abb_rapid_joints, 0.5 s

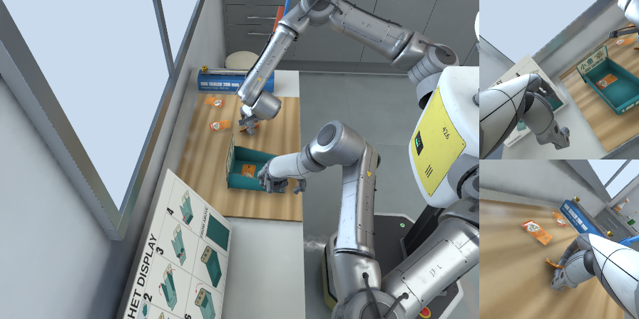R joints 104 46 -120 92 -102 75 -50, 640 -250 14, 1 -3 -100, 45 -89 3, 0, tips 19 43 120, 19 62 121, 7 47 75, -11 44 67. L joints 68 59 -48 143 61 -102 86, 529 142 195, 0 0 -100, -100 7 0, 40, tips 13 -12 129, 16 -89 130, 7 -47 80, -11 -43 72. Torso joints 585. Base. Camera 573 674 932, 7 -64 -76, -100 -8 -3
T_ROB_R: MoveAbsJ [104.1,46.3,-119.5,91.7,-101.8,75.2,-49.5], vmax, fine, tool0;
T_ROB_R: g_MoveTo 0.0;
T_ROB_R: Set_thumb [18.6,43.4,120.5];
T_ROB_R: Set_index [19.3,61.5,121.2];
T_ROB_R: Set_middle [6.7,47.1,75.5];
T_ROB_R: Set_ring [-10.9,43.5,67.5];
T_ROB_L: MoveAbsJ [68.4,58.5,-48.3,143.3,61.3,-102.1,86.1], vmax, fine, tool0;
T_ROB_L: g_MoveTo 39.8;
T_ROB_L: Set_thumb [12.8,-12.0,128.7];
T_ROB_L: Set_index [16.4,-89.0,130.0];
T_ROB_L: Set_middle [6.7,-47.0,80.4];
T_ROB_L: Set_ring [-10.6,-43.4,71.6];
Set_torso [585.2];
Set_base [0.0,0.0,0.0];

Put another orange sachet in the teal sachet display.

T_ROB_R: MoveAbsJ [108.9,49.7,-118.0,93.3,-98.7,78.4,-53.6], vmax, fine, tool0;
T_ROB_R: Set_thumb [18.6,42.4,121.8];
T_ROB_R: Set_index [19.2,62.7,122.8];
T_ROB_R: Set_middle [6.8,48.2,72.6];
T_ROB_R: Set_ring [-10.9,44.8,64.4];
T_ROB_L: MoveAbsJ [68.4,58.5,-48.3,143.2,61.3,-102.1,86.0], vmax, fine, tool0;
T_ROB_L: Set_thumb [12.6,-11.9,128.6];
T_ROB_L: Set_middle [6.6,-47.0,80.5];
T_ROB_L: Set_ring [-10.6,-43.5,71.2];
Set_base [0.2,-0.1,0.0];
